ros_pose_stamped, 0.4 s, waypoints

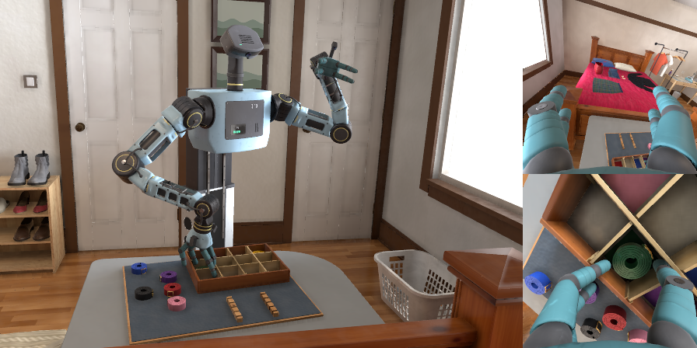R 234 -320 56, -21 -7 -98, 91 34 -22, 56, tips 18 -6 130, 19 66 131, -19 92 115, -19 -28 131. L 407 157 711, 79 -59 -13, -56 -80 21, 112, tips 19 66 131, 19 -66 131, -19 -66 131, -19 66 131. Base. Camera 1416 -1171 739, -69 68 -24, 69 72 4
right_pose: {position: {x: 0.2339, y: -0.3199, z: 0.0562}, orientation: {x: -0.567, y: -0.816, z: 0.090, w: 0.064}}
right_gripper: {position: 0.0562}
right_thumb: {thumb_x: 0.0185, thumb_y: -0.0064, thumb_z: 0.1302}
right_index: {index_x: 0.0186, index_y: 0.0659, index_z: 0.1307}
right_middle: {middle_x: -0.0186, middle_y: 0.0919, middle_z: 0.1150}
right_ring: {ring_x: -0.0186, ring_y: -0.0279, ring_z: 0.1310}
left_pose: {position: {x: 0.4073, y: 0.1570, z: 0.7109}, orientation: {x: 0.734, y: -0.158, z: 0.601, w: 0.275}}
left_gripper: {position: 0.1117}
left_thumb: {thumb_x: 0.0186, thumb_y: 0.0661, thumb_z: 0.1310}
left_index: {index_x: 0.0186, index_y: -0.0661, index_z: 0.1310}
left_middle: {middle_x: -0.0186, middle_y: -0.0661, middle_z: 0.1310}
left_ring: {ring_x: -0.0186, ring_y: 0.0661, ring_z: 0.1310}
base: {forward: 0.0000, left: 0.0000, turn_left: 0.000}

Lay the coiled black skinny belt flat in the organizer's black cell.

right_pose: {position: {x: 0.2329, y: -0.3354, z: 0.1097}, orientation: {x: -0.568, y: -0.816, z: 0.086, w: 0.058}}
right_thumb: {thumb_x: 0.0185, thumb_y: -0.0070, thumb_z: 0.1301}
right_index: {index_x: 0.0186, index_y: 0.0657, index_z: 0.1314}
right_middle: {middle_x: -0.0186, middle_y: 0.0917, middle_z: 0.1156}
right_ring: {ring_x: -0.0186, ring_y: -0.0283, ring_z: 0.1309}
left_pose: {position: {x: 0.4071, y: 0.1571, z: 0.7110}, orientation: {x: 0.733, y: -0.158, z: 0.601, w: 0.275}}
